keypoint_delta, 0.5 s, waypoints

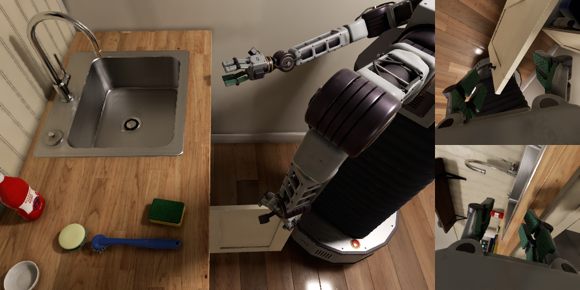R 30 833 891, -96 0 -29, 0 100 0, 58. L 185 985 396, -1 96 27, -72 -20 66, 95. Camera 1792, -1 83 56, 100 1 0

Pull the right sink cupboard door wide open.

R499501500501498499500498499 L493500542470491501472511477
